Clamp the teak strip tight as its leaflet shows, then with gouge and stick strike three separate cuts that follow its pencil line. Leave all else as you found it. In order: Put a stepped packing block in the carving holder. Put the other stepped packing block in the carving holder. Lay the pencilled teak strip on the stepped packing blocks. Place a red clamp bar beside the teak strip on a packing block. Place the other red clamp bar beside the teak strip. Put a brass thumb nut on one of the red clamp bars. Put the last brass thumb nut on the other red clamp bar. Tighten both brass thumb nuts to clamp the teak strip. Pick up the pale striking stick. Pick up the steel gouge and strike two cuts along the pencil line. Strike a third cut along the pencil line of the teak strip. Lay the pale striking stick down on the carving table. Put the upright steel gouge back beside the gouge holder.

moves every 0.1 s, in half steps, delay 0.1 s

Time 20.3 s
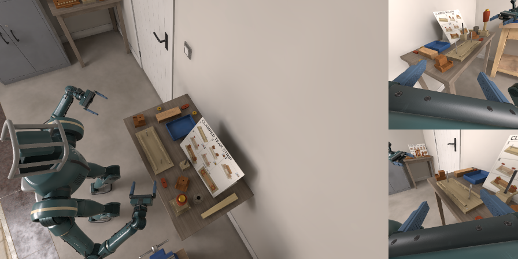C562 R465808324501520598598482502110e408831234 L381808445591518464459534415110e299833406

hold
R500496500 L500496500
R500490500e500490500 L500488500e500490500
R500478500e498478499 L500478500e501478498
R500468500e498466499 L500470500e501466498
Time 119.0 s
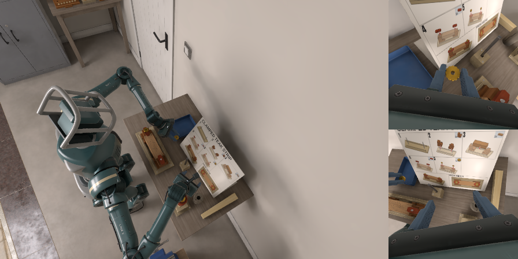C562 R529773323537579549580500440082e471752234 L504809391565571471458501409031e424751464

L454514403499538501500
L452518404499538501500e531504472
Re499500499 L452518407500536500500e534500469
L457518417500534500500e533500470
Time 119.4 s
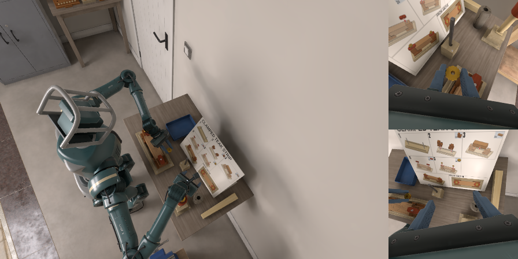C562 R529772323537579549580500440082e471751234 L494813370554571454435500424031e431753459

L463516431500528500500e529502472
L475510450500520500500e523500475
L483506468500514500500
L492504485
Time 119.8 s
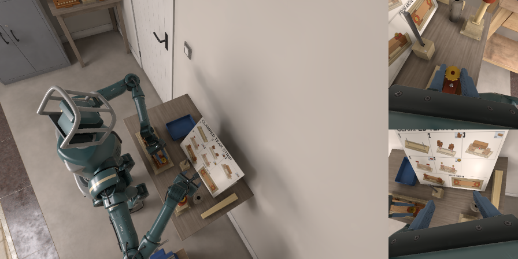C562 R529773323537579549580500440082e471752234 L488815358545571446423500436031e436753454

L498502496
hold
hold
L496498507
L492500512
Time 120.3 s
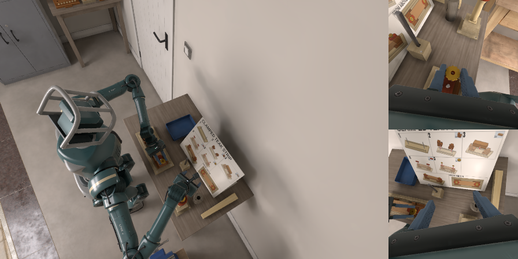C562 R529773323537579549580500440082e471752234 L488816358545571446423500436031e436753454

L488500516
L488502519
L489504517
L491506513
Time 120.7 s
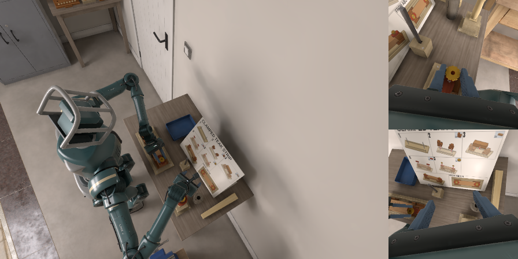C562 R529773323537579549580500440082e471752234 L485816361545571446423500436031e432753457

L495508506
L499510501
L501510501
L501510501
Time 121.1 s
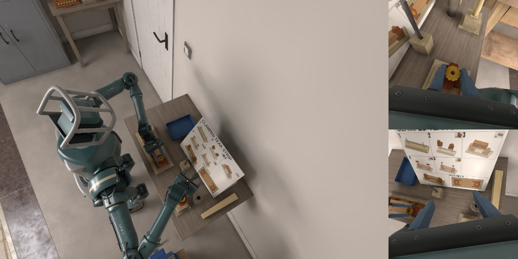C562 R529773323537579549580500440082e471752234 L484818363545571446423500436031e432755458

L499508499
hold
hold
L499510499501500501518
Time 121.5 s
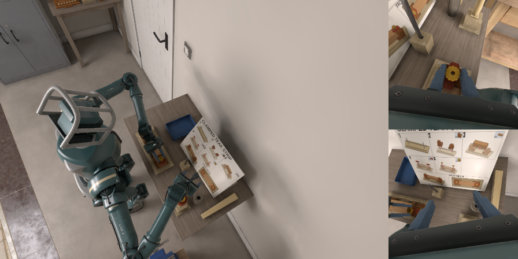C562 R529773323537579549580500440082e471752234 L484818363546570445423500436031e431756458

hold
hold
hold
hold
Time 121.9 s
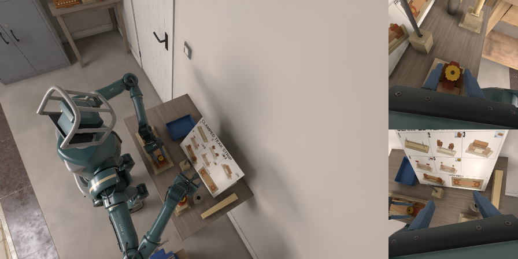C562 R529773323537579549580500440082e471752234 L484819363545571446423500436049e432756458

hold
L500494500
L500486500
L500470500500498500509e503472500
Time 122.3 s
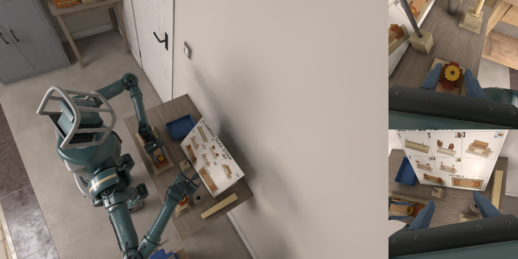C562 R529773323537579549580500440082e471752234 L484818363545571446423500436049e432755458

L501452501
L501438501500500500526
L500434500
L500442500e496446502
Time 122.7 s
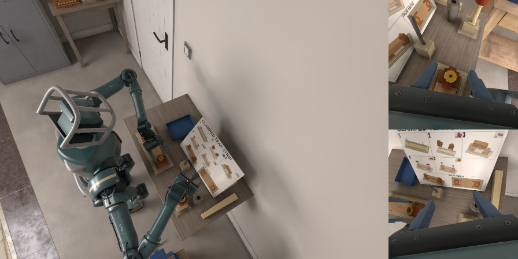C562 R529773323537579549580500440082e471752234 L484806363545571446423500436076e431745459

L500458500
L500476500
hold
L500498500
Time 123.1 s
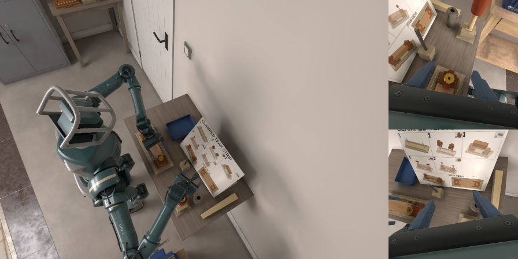C562 R529773323537579549580500440082e471752234 L484799363545571446423500436080e431739458

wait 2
R500496500 L500496500
R500484500e499484499 L500484500e500484500
R500468500e499466499 L500468500e501466499
R499456499e500456500 L500456500e501454499
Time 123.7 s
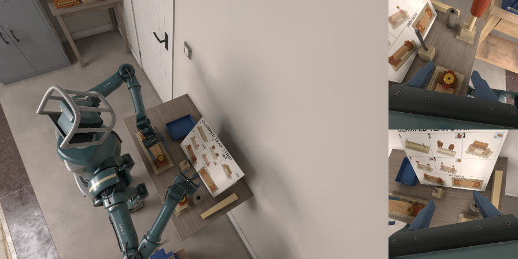C562 R529770323537579549580500440082e471748234 L484796363545571446423500436080e431735458

R499448499e501454501 L500448500e500450500
R500444500e503452500 L500444500e499448499
R500454500e501458501 L500456500e500456500
R500460500e500460500 L500460500e500460500
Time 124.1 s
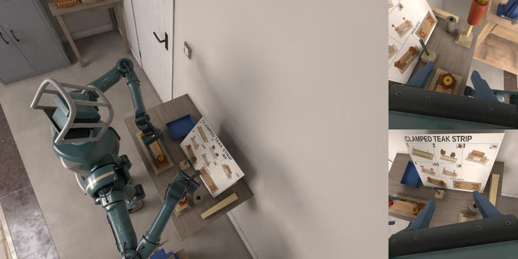C562 R529759323537579549580500440082e472738234 L484785363545571446423500436080e430724458

R501460501e500458500 L500460500e500460500
R500468500e499460499 L500466500e501464499
R500482500e496472499 L500482500e503478500
hold
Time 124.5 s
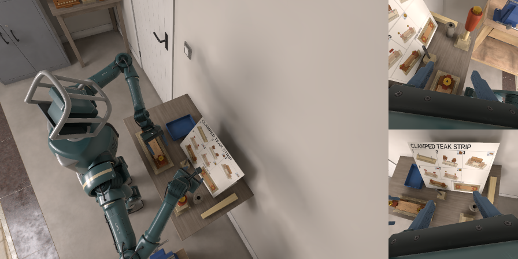C562 R529751322537579549580500440082e471730234 L484778363545571446423500436080e431717458

hold
hold
hold
R499500501500500500496
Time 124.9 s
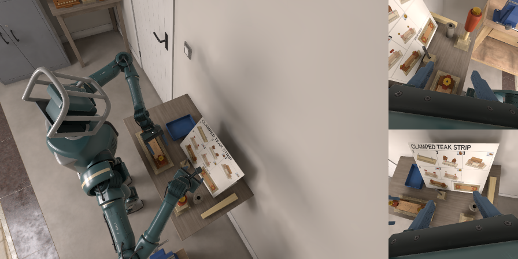C562 R529751323537579549580500440082e471730234 L484778363545571446423500436080e431717458

R492508506497500500500 L496504507501498501500
R484520515494500503491 L492510514504494504494
R473536527490500507500 L487518526509488508500
R462552536488500510493 L482524538512484511489
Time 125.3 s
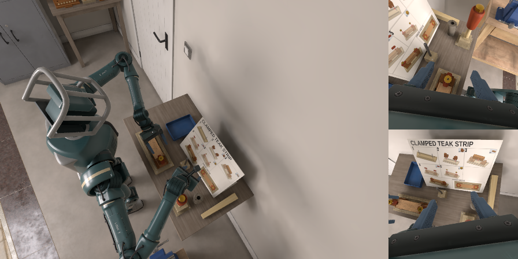C562 R526755326535582546580500440072e474728235 L483780366545574450426500432074e430717459

R451566544484500512500 L475532548515480516500e489490509
R443574550481500515493 L470536556516478518493e488488508
R440578553481500515500 L470536559518478519500e489490506
R439578555481500515493 L469538561516476521494e490494505
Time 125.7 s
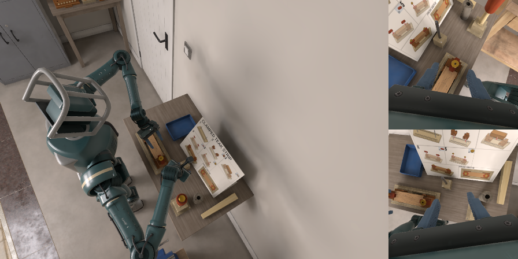C562 R514771337526590534580500440058e486723244 L476787377542585467438500422061e427716461

R440576553479500516500 L468540558515476522500
R441576552479500516497 L467538557515476522494
R440578553481500515500 L466538558514476523500
R441576552481500515500 L466538558512476522500
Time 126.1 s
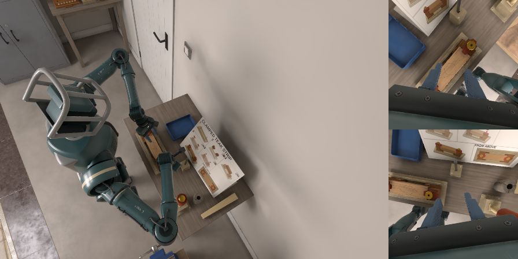C562 R501788349515597520580500440048e504720264 L469796390531593483453499412048e425716463

R440576553481500515500 L464538557511476524500e489500509
R443572553481500515500 L464536557510476525500e492498503
R448564547482500513500 L464536557510476525500
R456554539485500511500 L467534554508476524500
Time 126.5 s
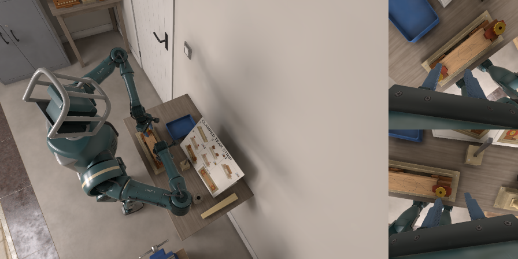C562 R488804360505600505580500439048e513725291 L461804402515599494470499405048e422717465

R469538528490500507500 L469530545508480521500
R478526518495500506500 L473526538506484520500
R490512507 L481518526503488514500
L488512519503492508500
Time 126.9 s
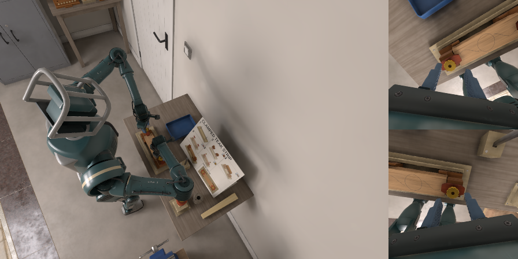C562 R483811364500600500580500439048e514729301 L455810411502600499483499402048e420719467

hold
hold
hold
R500506503 L500506500
R500514503 L500512500
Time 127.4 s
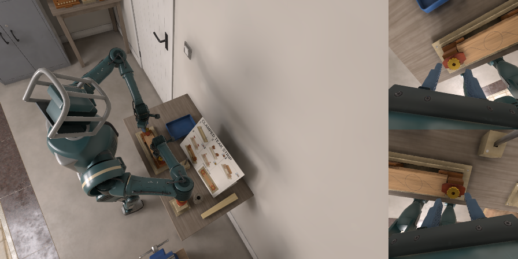C562 R483811364500600500580500439048e514730301 L455811412500600500484500401048e420720467

R501524501 L500522500
R501532501 L501530499
R501534501 L501532499
R501532501 L499530499
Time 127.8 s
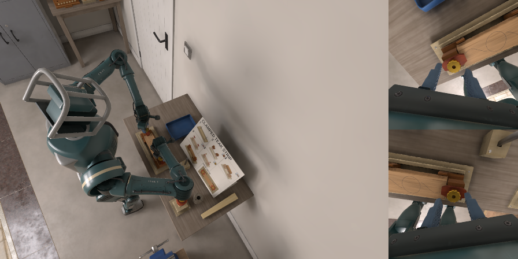C562 R483816365500600500580500439048e514733302 L455816412500600500484500401048e421724467

R501522501 L499520499
R500512500500492500495 L500512500500496500495
R500506500500456500500 L500506500499480499500e501502499
R500502500500416500500 L500500500499462499500
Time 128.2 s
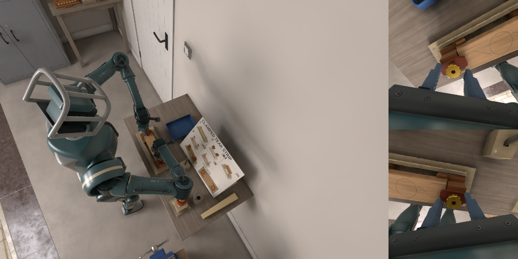C562 R484821365500600500584500445043e514735303 L455820412500600500487500401043e422726466

R500498500500398500500 L500498500500454500500
R500500500500394500500e502478513 L500500500500454500500
R500500500501394501500 L501500499500454500500
R499500499500394500500e501476514 L500500500500452500500
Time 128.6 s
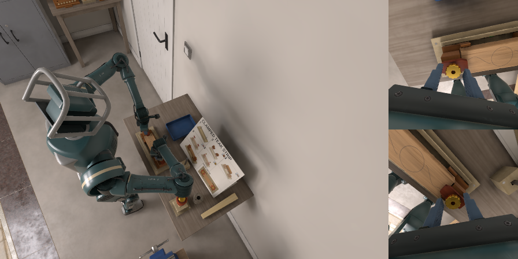C562 R484821365500600500598500518043e514730306 L455820412500600500521500402043e421728467

R499500499500394500500 L500500500500452500500
R501498501500394500500 L500500500499454499500
R500500500501396501500e498478514 L500500500499454499500e496506502
R500500500501394501500 L500500500500454500500
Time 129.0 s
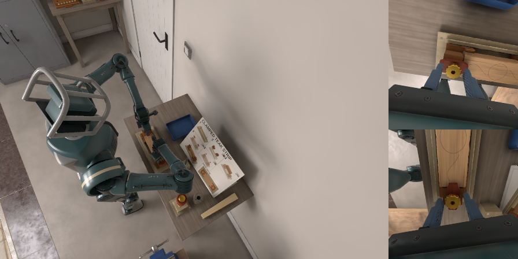C562 R484821365500600500557500582043e514725309 L455820412500600499554499416043e419730468

R500500500500392500500e500490506 L500500500500454500500
R500498500500394500500e500506497 L500500500500454500500
R500500500500396500500 L500500500500454500500
R499500499500394500500e500502500 L500500500501452499500
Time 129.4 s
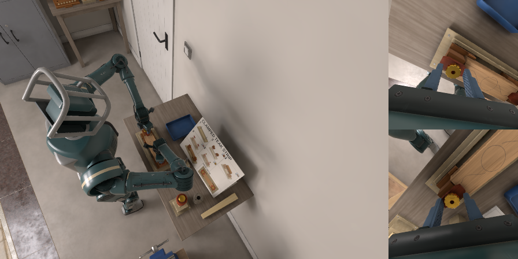C562 R484821365500600500480500598043e514724309 L455820412500600500580500440043e418732468

R500500500500394500500 L500500500501454499500
R500502500500394500500 L500500500500454500500
R500500500500394500500e500496503 L500500500499452499500
R500498500500394500500e501508493 L500500500499454499500
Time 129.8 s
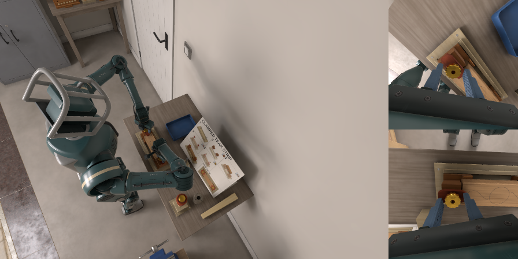C562 R484821365500600500416500554043e514724310 L455820412500600500596500472043e417734469

R500500500500394500500 L499500499500454500500
R500500500500402500500 L501500499500456500500e500504500
R500500500500438500500 L500500500500474500500
L500500500500492500500
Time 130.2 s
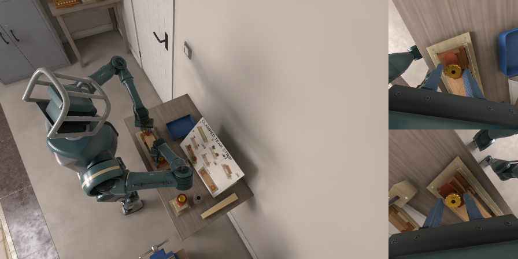C562 R484821365500600500401500484043e514723311 L455820411500600500600500504043e417735469

L500500500
R500500500500500500460 L500500500500500500460
R500500500500500500460 L500500500500500500460
R500500500500500500460 L500500500500500500460
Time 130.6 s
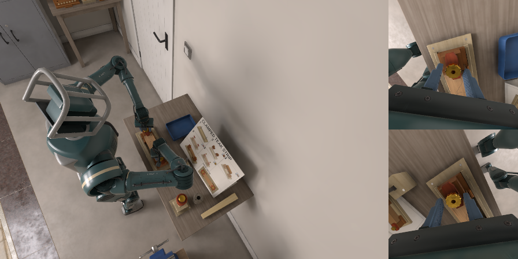C562 R484821365500600500402500480036e514723311 L455820411500600500600500506037e417735469

hold
hold
hold
R501500501500508500500 L500500500500508500500
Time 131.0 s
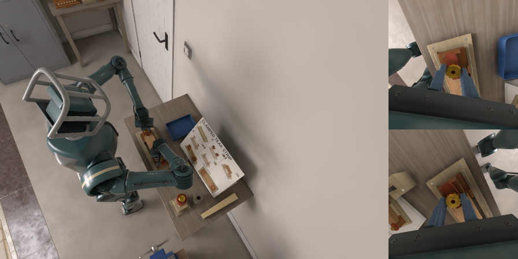C562 R483821365500600500402500480031e514723311 L455820411500600500600500506031e417735469

R501500501500544500500 L500500500500544500500
R501500501500582500500 L500500500501584501500
R501500501500600500500 L500500500501600501500e513476495
R501500501500604500500 L500500500501602501500
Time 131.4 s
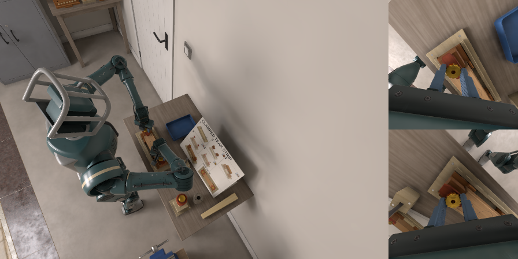C562 R484821365500600500405500531031e514726309 L455820411501600500589500455031e418733468

R501500501500604500500 L500500500500604503500
R500500500500604500500 L500500500500604503500e514476494
R499500501500602500500e500514492 L500500500501604501500
R500500503500602500500 L500500500501604501500
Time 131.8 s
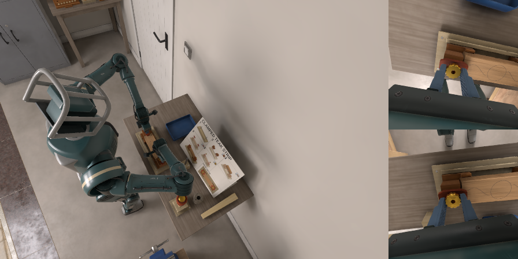C562 R484821365500600500454500589031e514730305 L454820411500600499532499405031e420727467

R500500503500604500500 L500500500501604501500
R499500504500604500500 L500500500501604501500
R499500504500606500500 L500500500501606501500
R499500504500604500500 L500500500501604501500e506492497
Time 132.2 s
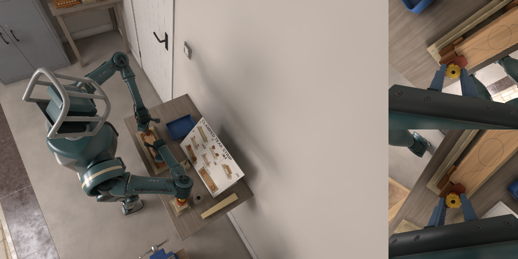C562 R484821364500600500531500595031e514735302 L455820411500600499455499411031e422724466

R499500504500602500500 L500500500501604501500e503504497
R500500506500604500500e497520494 L500502500501604501500
R500500506500606500500 L500500500500604500500e500500500
R500500506500604500500 L500500500500604500500e496504504
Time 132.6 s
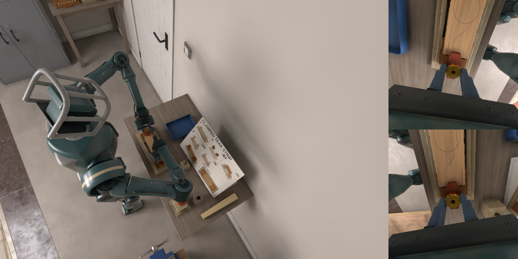C562 R484821364500600500589500545031e513739300 L455820412500600500405500468031e423723465

R502500507500604500500 L500500500500604500500
R502500507503604500500 L500500500501604501500e500502500
R502500507503604500500 L500500500501606501500
R503500508501604499500 L500500500500604503500
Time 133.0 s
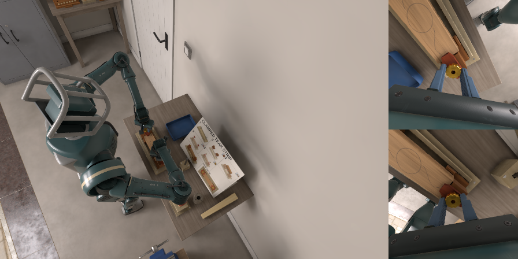C562 R483821364500600499595500470031e512744298 L455820412500600500410500544031e423724465

R503500508501604499500e496516496 L499500499500604503500e500502500
R505500507501604499500 L499500499500604503500e495508506
R505500507501604499500 L499500499500604503500
R505500507501604496500 L499502499501604501500e503502497
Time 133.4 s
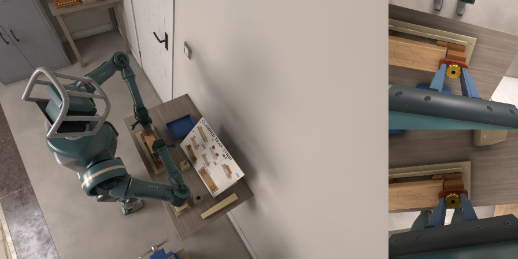C562 R483821364499600499546500411031e511747296 L455820411500600500468501595031e423723465

R506500505500606497500 L499500501501606501500e497508500
R506500505500604497500 L499500501503604503500
R506500505500604497500e491518495 L499500501503604503500
R506500505501596499500e491512498 L499500501503596503500
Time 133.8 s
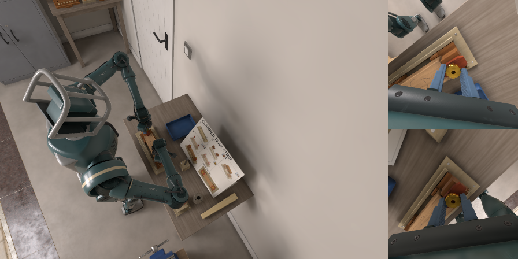C562 R483821364499600499469499405031e509753295 L455820411500600500545500589031e424722465

R504500504501560499500e494508497 L499500501501560501500
R504500504500522497500
hold
hold
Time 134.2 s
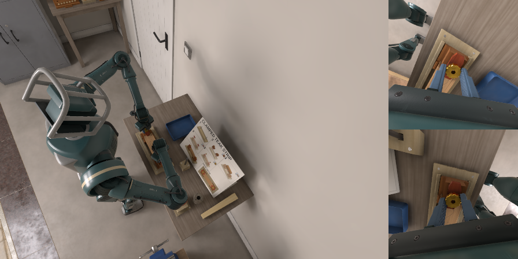C562 R483821364500600499445499417031e508755295 L455820411500600500567500574031e425721464

R504500504500500500512 L499500501501500501512
hold
hold
R500500500
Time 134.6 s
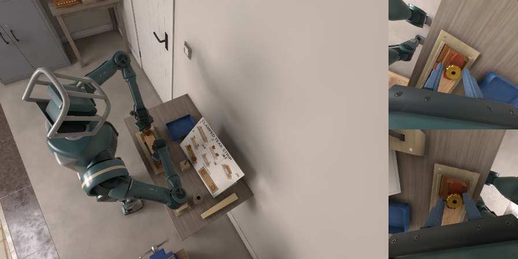C562 R484821365500600499444499417043e508755295 L454820412500600500567500574043e425721464

R500500500500492500500 L500500500500492500500
R500500500500456500500 L500500500500456497500
R500500500500416500500 L501500501500418497500
R500500500500398500500 L500500500499398499500
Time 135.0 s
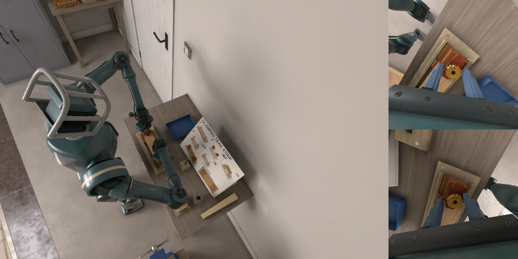C562 R484821365500600499474499403043e509753295 L455820412500600500540500592043e424723465

R499500499501398501500 L500500500499396499500
R500500500501396501500e510474507 L500500500500396500500
R500500500500394500500 L500500500500396500500e493516505
R500498500500396500500 L500502500499396499500
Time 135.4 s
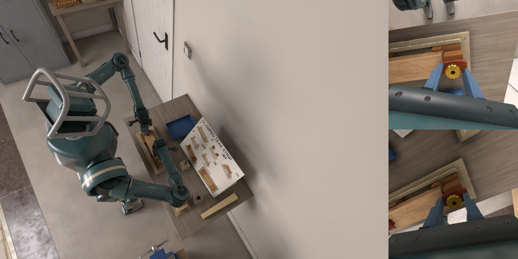C562 R484821365500600500550499413043e511748297 L455820412500600500464500593043e421727467

R500498500500396500500e507476507 L500500500500396497500
R500500500501396501500 L501500499499396499500
R500502500501396501500 L501500499499396499500
R499500499500396500500e506476508 L500500500500396500500
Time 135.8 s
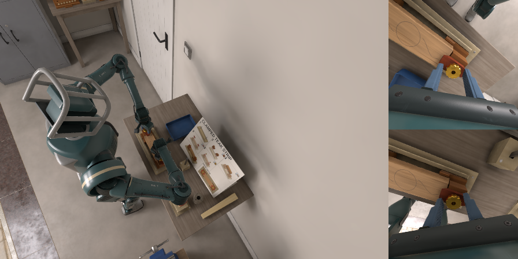C562 R484821365500600500597500474043e512744299 L455820412500600500408500540043e418732468

R500498500501396499500 L500500500500396500500
R500500500500396500500 L500500500500396497500e489520503
R500502500500398500500 L500500500500396497500
R500500500500398500500 L500500500499396499500
